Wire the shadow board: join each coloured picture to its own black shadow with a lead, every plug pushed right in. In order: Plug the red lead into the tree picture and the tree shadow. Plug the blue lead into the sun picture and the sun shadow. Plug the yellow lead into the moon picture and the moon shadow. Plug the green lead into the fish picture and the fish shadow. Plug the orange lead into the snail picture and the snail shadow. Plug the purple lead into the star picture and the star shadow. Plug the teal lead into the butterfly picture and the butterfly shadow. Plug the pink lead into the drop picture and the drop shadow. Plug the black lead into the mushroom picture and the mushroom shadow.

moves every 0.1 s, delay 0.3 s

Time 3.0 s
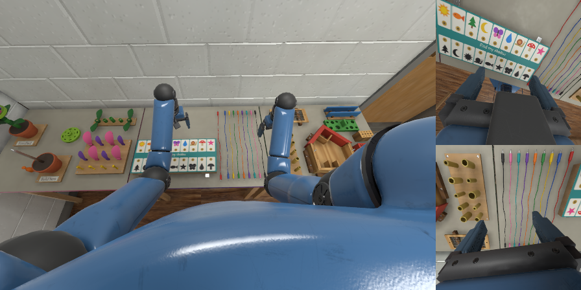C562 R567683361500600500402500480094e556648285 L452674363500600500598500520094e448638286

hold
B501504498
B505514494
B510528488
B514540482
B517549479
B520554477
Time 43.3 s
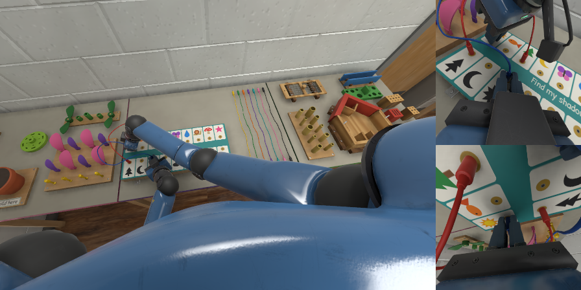C562 R396680338450587501498500400011e492620295 L425679325446550567578500563011e440648207

hold
hold
hold
hold
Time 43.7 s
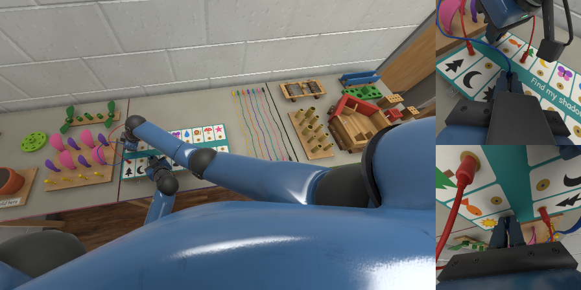C562 R395680338450587501499500400011e492620295 L425679325446551567578500563011e440648207

hold
hold
hold
R501499500500500500512 L501499500500500500512
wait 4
L500500499
R501498499 L500499498
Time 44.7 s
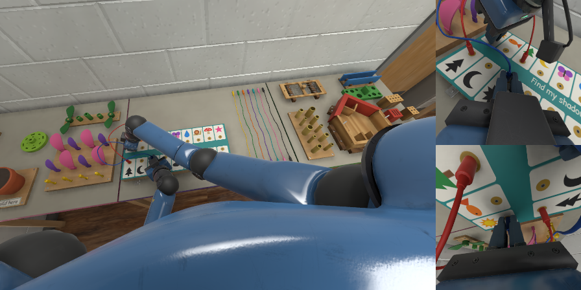C562 R395680338450586501498500400011e492620295 L425679325446551567577500563011e440648207

R503490500 L503494496501500501500
R507481501 L507488493
R511473501 L509484489
R513469500500499499500 L513483488500500499500
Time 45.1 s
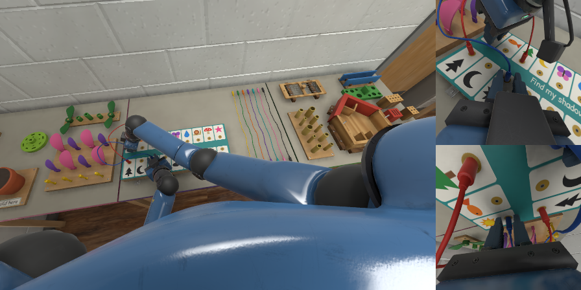C562 R395680338450586501498500400023e492620295 L424679325446551567578500563023e440648207

R513469503500494495500 L522484491498501495500
R514471508500488490500 L531486494496502491500
R516470514501484487500 L540489494494503488500
R522472519501482485500 L547493493492504487500
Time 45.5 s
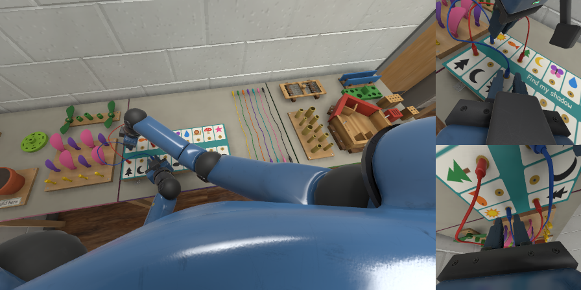C562 R400668338450587501499500400023e496624294 L429672320446550568578499563023e436647205

R528479527502481485500 L553497493491505485500
R532488533503480486500 L556501493489505484500
R535496538504481486500 L557506493487505485500
R537501541505482487500 L557509493487506486500
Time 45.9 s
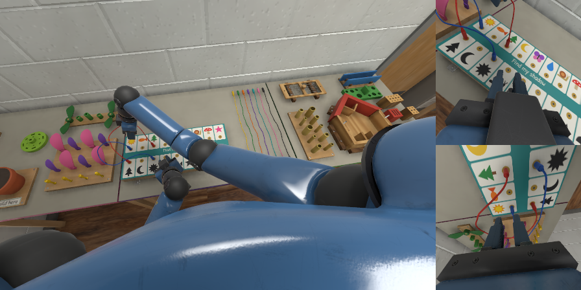C562 R408656344468594493521500402023e491613302 L446667317458564565580492560023e432648211

R538505541505481489500 L556510494486506487500
R538508541506481490500 L556511495485506488500
R539509541507482491500 L556511496485506489500
R540509541507482492500 L555510496484507490500
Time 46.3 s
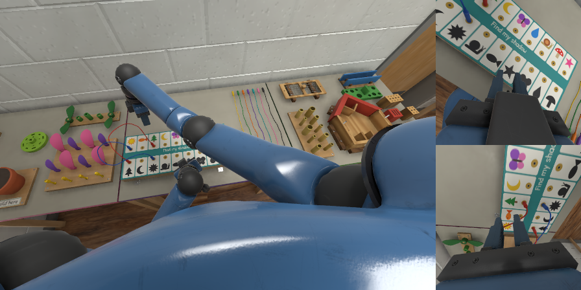C562 R421653358488599492545498411023e489599312 L467669314476579556581484556023e436651224

R540510542508482492500 L554509497483508490500
R540510542508482492500 L553509498483508491500
R540510541508482493500 L552509499483508493500
R540510542508482493500 L551509501483508494500
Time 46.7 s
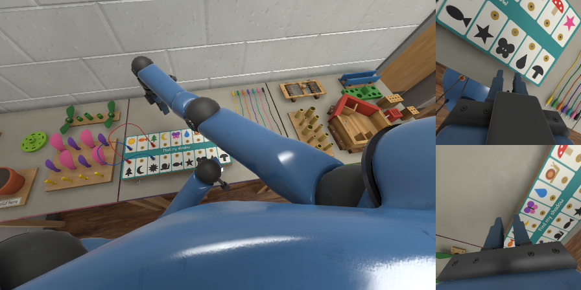C562 R440657378505600500571497430023e492591321 L494674311497593536584483552023e447653237

R541511542509482493500 L548509505482509495500
R540510542509482493500 L544509509482509496500
R540512540508482493500 L540509512483509497500
R539509540508482494500 L536508514483509498500
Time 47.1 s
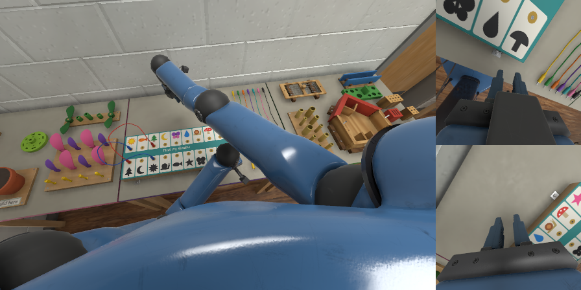C562 R459662397515598515587494451023e498589326 L517678311510599510588486546023e460650251

R536510536508483495500 L531506513484509499500
R532508532508485495500 L525504511486508499500
R526506525507488496500 L519503508489506499500
R519504519505491497500 L513503506492505499500
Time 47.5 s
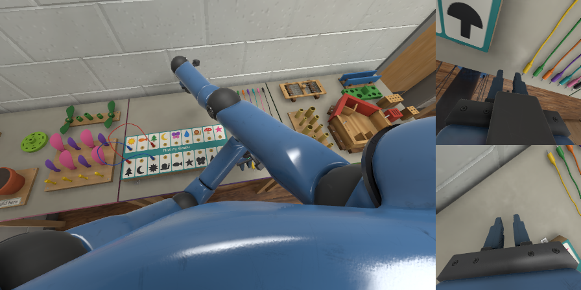C562 R477667415518593531597489476023e507594330 L535682315513598482593494535023e475642268

R513503513504494497500 L508503503495503499500
R508501508503496498500 L504502501497501500500
L502501501
hold
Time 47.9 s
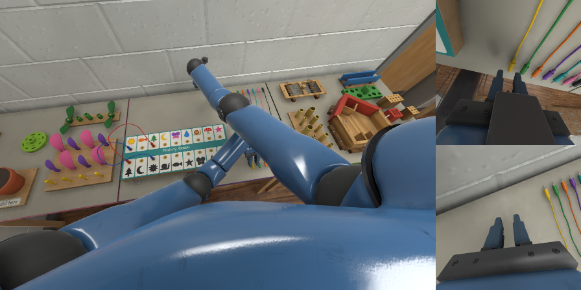C562 R488670427516589543599485494023e514599332 L544684319510592463597499526023e485631280

L500500500
hold
R500499500
hold
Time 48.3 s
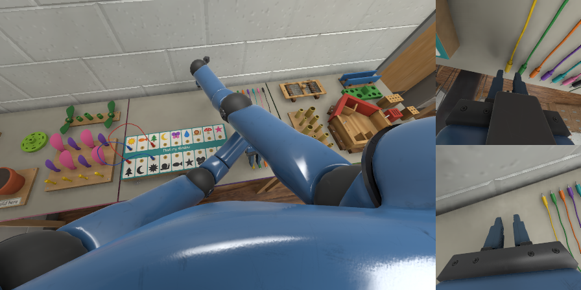C562 R491670429516587546599483497023e515600332 L545685319510591461597500525023e486629282

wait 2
R499499500 L500506501496500499500
L499511502493500498500
L499512502494500498500
L500511501496500499500
L500509500497500499500
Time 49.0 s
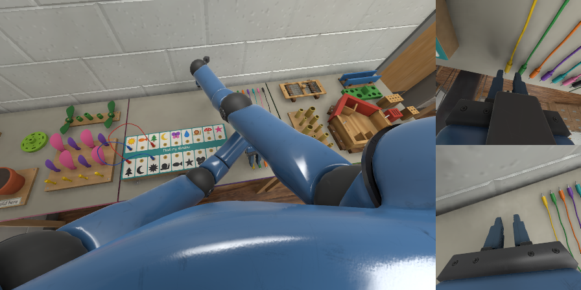C562 R491670429516587546599483497023e515599332 L545686320511590459597500525023e487628283

L500506500498500499477
hold
hold
hold
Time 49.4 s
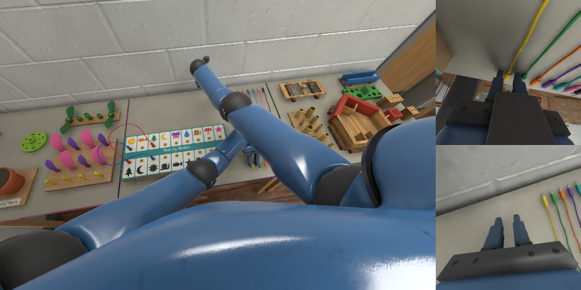C562 R490670429516587546599483497023e515599332 L545691320512587452597500525023e488624287

hold
hold
R501499500 L500501499
R506496502499502502500 L500496499499501500500
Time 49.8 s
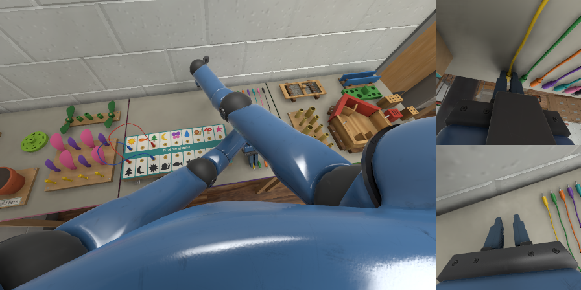C562 R491670429516587546599483497023e515599333 L545692320513586451597500525011e489623288

R512493505498504503500 L499491499497503499500
R521488509497506505500 L498485500495506497500
R529486512496508507500 L497482500493507496500
R538488516497509509500 L495485500492507494500
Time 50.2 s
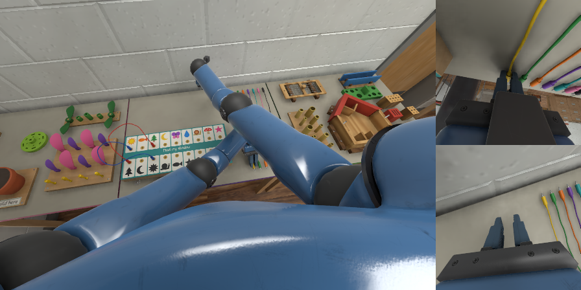C562 R491670429516588546599484497023e516600333 L545691320513586451597500525011e488623288

R547493518498510510500 L492489501492507492500
R552502521502508510500 L490493502495505490500
R552511522506505510500 L490495503499503488500
R545517520510501507500 L487499501505503487500
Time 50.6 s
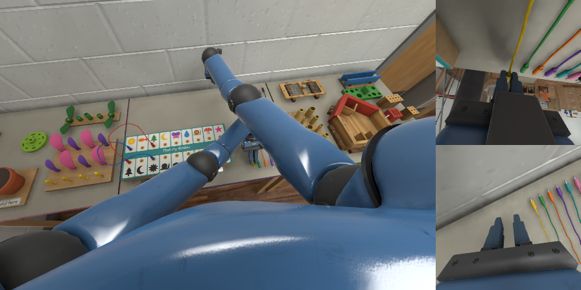C562 R504664435511591539599494485023e523596338 L543684320513580441599495515011e489619293

R535519518513499503500 L486500499511503486500
R524522513514498500500 L484499498516503487500
R515522510515497499500 L483494499520504490500
R508521506515496497500 L482489502523504494500
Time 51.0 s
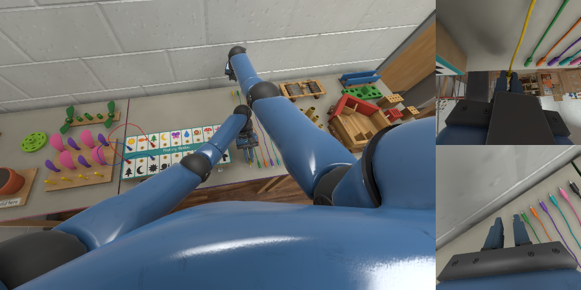C562 R524667443503590544597508477023e537598340 L539682321521576438598481510011e482625290

R503519504516496496500 L481484505526503497500
R498514501516496496500 L479481508529502500500
R494509498514496496500 L477481510530501503500
R491504495512497495500 L475483512530500505500
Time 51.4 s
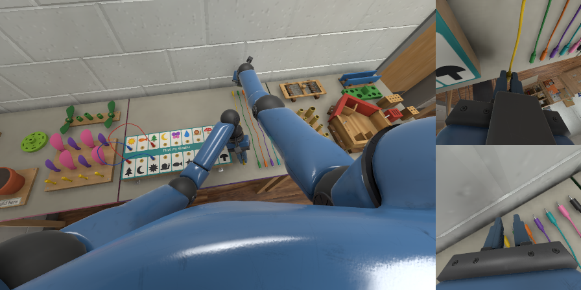C562 R534677449500579562598513483023e543608336 L532681321532585459593463496011e471640276

R490501492511497495500 L474486513530499506500
R489500489510497496500 L476490514529499506500
R489499487508497496500 L478492514526498506500
R490499486505498496500 L481494513522498506500
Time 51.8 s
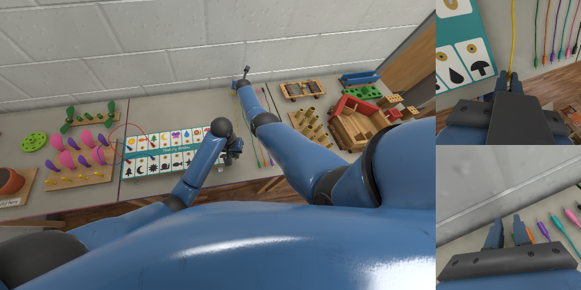C562 R532682448501562579599508492023e542620327 L521672326529596504593473477011e463647262

R491501487503498497500 L485495511519498505500
R493503490502499498500 L490496507514499504500
R496503493502499498500 L493498504509499503500
R498502496 L496499503
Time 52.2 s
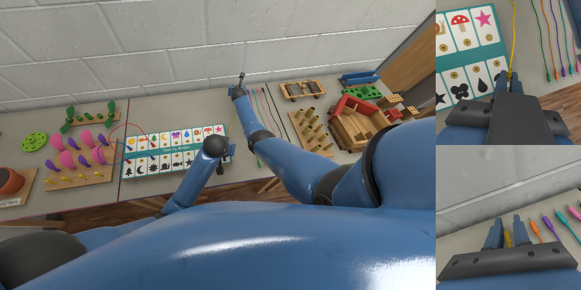C562 R527682443501552585600502497023e541630317 L511668332520589542596492472011e456651250

L499500501501500500500
hold
hold
R500500500
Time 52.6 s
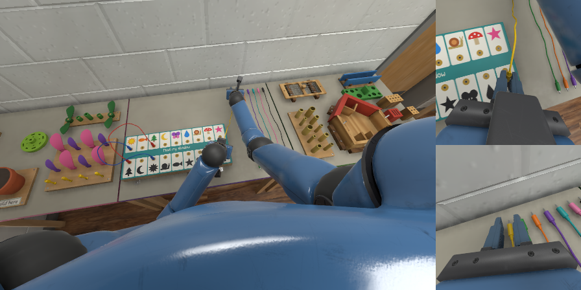C562 R525683440501550587600500499023e540633313 L507667334516582555596500473011e453652245

hold
hold
L500500499
hold
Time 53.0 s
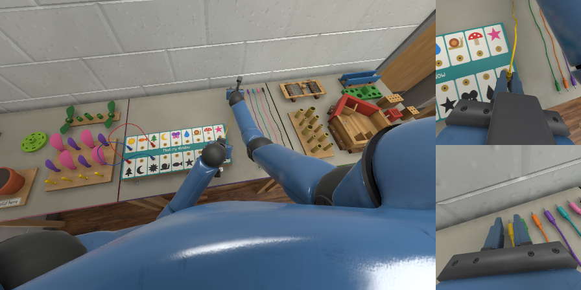C562 R525684440501550587600500499023e540633313 L507667334516582555596500473011e453652245

hold
R500506497
R500512496500499500500
R500513497
R500511499
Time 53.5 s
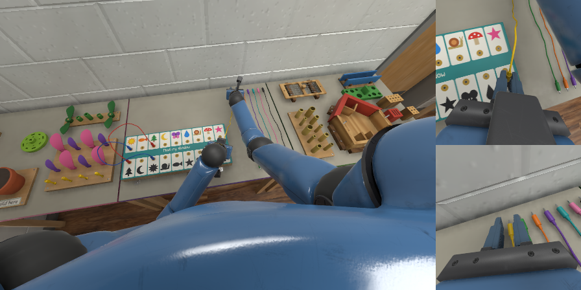C562 R525684440501550587600500499023e540633313 L507667334516582555596500473011e453652245

R499509500500499500500
R499506500500499500477
hold
hold
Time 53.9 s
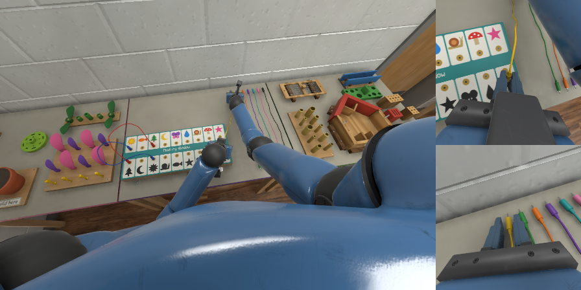C562 R525690438500550587600500500023e540633314 L507667334516582555596500473011e453652245

hold
R501501500
hold
R500500500499501500500 L499500500
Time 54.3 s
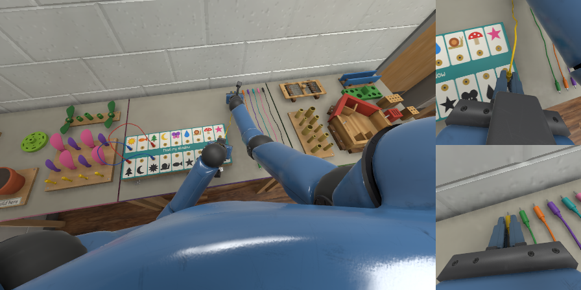C562 R525690439500550587600500501012e540632315 L507667334516582555596500473011e453652245

R497497499498503502500 L496499499500498499500
R493491499497505503500 L492497497501496497500
R487484497496508505500 L486495495501493496500
R482478494494512506500 L481493494501491495500
R476473490492515508500 L477492493501488493500
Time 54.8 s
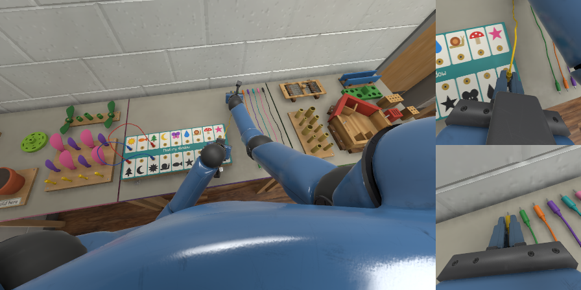C562 R524690438501551586600501498011e539632314 L506667334516582555596499474011e452652244

R473469487491517509500 L473492493502486492500
R470466481490519510500 L471491494502485492500
R467464476490520511500 L470490495502484492500
R465464471490520511500 L470490496502484492500
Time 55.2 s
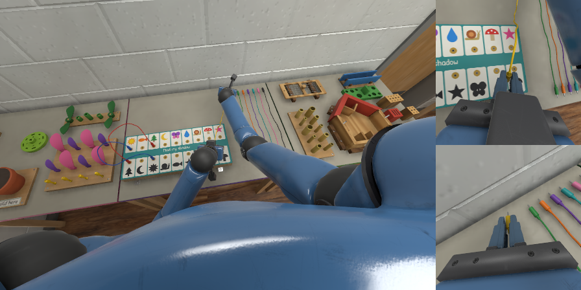C562 R515679435511560579597511478011e534632313 L497664331514579559599490490011e448653239

R464467467490520511500 L470491496502484492500
R462472463490519512500 L469491497502483492500
R459477459489519513500 L468490498502483493500
R458481456489518513500 L468490499503484495500
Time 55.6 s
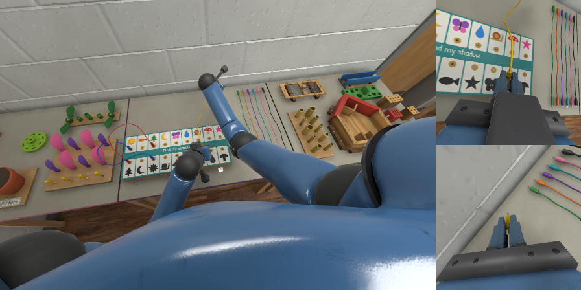C562 R501664423521574564583521448011e525628314 L484660329510576564596477513011e443653231

R457484455490516513500 L467491499503484497500
R456487453490515514500 L467491499504484498500
R455487452490514514500 L467490499504484500500
R455488452490513515500 L466490500504485502500
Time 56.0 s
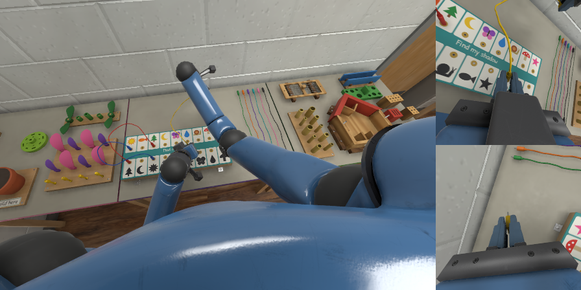C562 R483654405521586546560525424011e515623314 L470656328500573568587467535011e441652225

R455489452490512516500 L464490499504485504500
R456491452490511518500 L459489498504485508500
R458493451490510519500 L454488496504486511500
R462498451489509520500 L450491491503487515500
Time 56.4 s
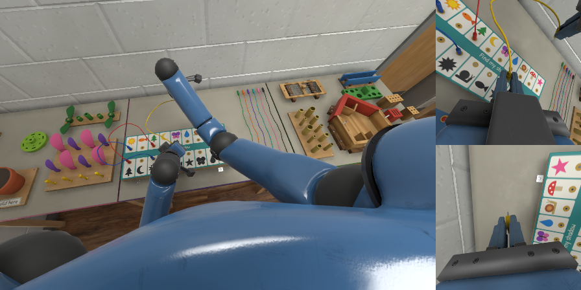C562 R463649384509595529537524410011e507621311 L454651328483569571577464553011e441652222

R466505452489508521500 L447496486502488518500
R473520456489507521500 L449507484500490518500
R479534462488507519500 L453520483498492516500
R487541472490506516500 L463533485496494513500
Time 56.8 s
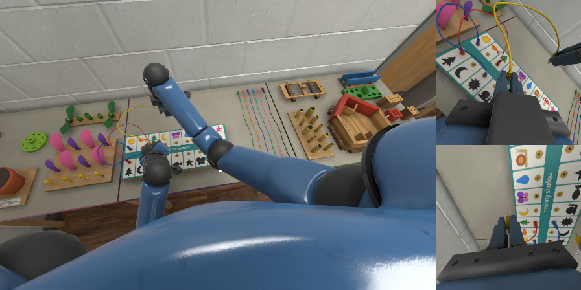C562 R445646362484598515517518403011e505624304 L433647325457559568570475567011e441651218

R493540482493505514500 L473541489495496510500
R497535490494505511500 L484541493495498507500
R499529494496504508500 L492536495496499504500
R500520496498503505500 L497525498497500501500
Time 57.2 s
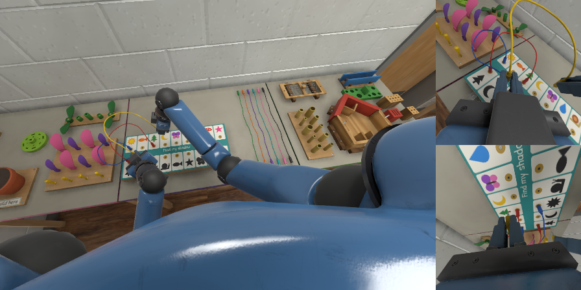C562 R437661348460592504505506400011e513635295 L415658319438550560566492575011e443648207

R500513497499502503500 L501516500
L502508500499500500500
R500502499
hold
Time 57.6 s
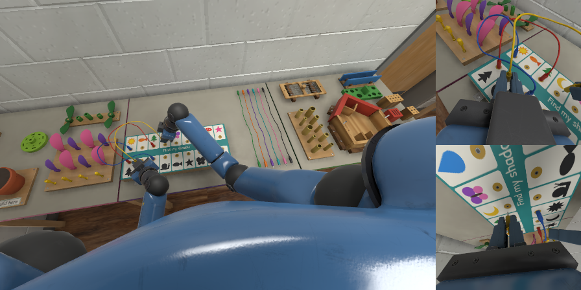C562 R437672345451587501499501400011e520641290 L411671317434550557565499576011e444647204

hold
hold
hold
hold
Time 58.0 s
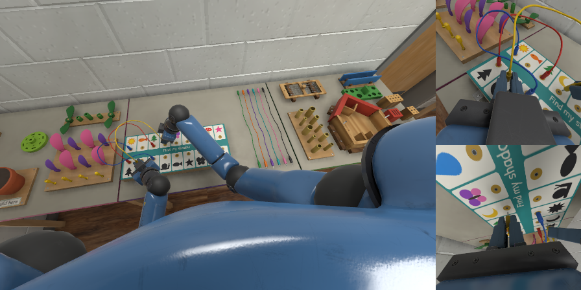C562 R437673345450587501498500400011e520642289 L411673317434550556565500576011e443647204

R500503500 L500503502
R500505500 L499505504
R501504501 L498503509
L498500513
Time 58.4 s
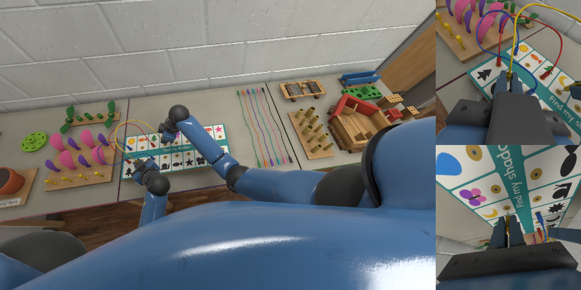C562 R437673345450587501498500400011e520642289 L411673317434550556565500576011e443647204

L499500512
R500500500 L499500508
R500502500 L499502503
R500504499 L500505500
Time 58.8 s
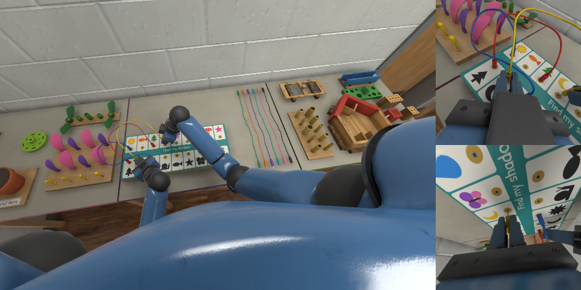C562 R437675345450587501498500400011e521642289 L411674321434550556565500576011e444648208

R500507499499500500500 L500507500
R500508500 L500507500
R500506500 L500505500499500499500
hold
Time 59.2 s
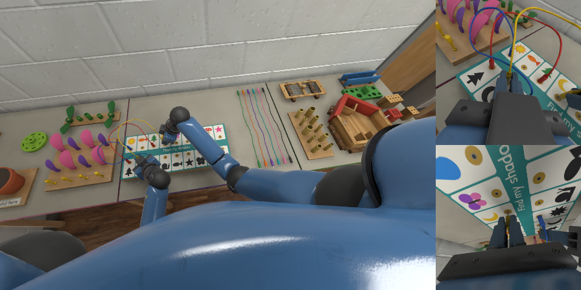C562 R437676345450587501498500400011e521642289 L410676323434550556565500576011e445649210

hold
hold
hold
R500505500500500499500 L499506499
R500508499 L499509499
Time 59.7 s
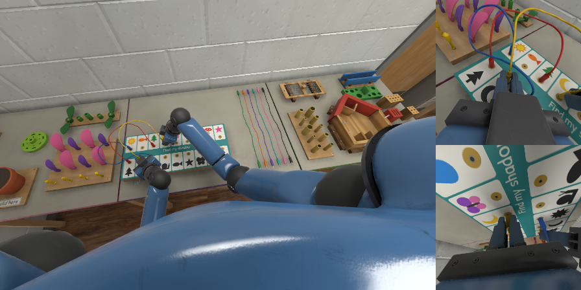C562 R436678345450587501498500400011e521642289 L410677323434550556565500576011e444649210

R500510499499500498500 L499510499498500499500
R500513499 L498513498
R500513499499499497500 L498514498497499498500
R500513498 L498514499496499498500
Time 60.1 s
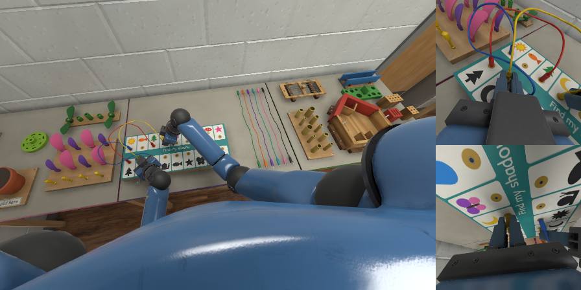C562 R436679345450587501498500400011e521642289 L410678323434550557565500576011e444649210

R500514498
hold
hold
hold
